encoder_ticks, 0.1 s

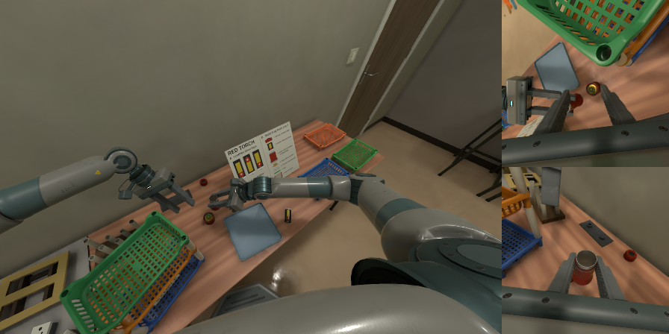R joints 45 35 -80 112 -141 32 13, 537 48 123, 32 76 -57, 92 -39 0, 39. L joints 67 48 -81 110 -83 72 -129, 495 150 198, -22 -42 -88, 5 90 -44, 62. Torso joints 834. Base. Camera 132 -20 776, 64 -17 -75, -25 -97 0
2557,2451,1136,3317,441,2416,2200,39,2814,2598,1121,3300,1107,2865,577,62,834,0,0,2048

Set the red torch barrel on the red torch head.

2553,2466,1126,3300,455,2385,2178,0,2750,2594,1135,3206,1187,2813,654,62,834,0,0,2048
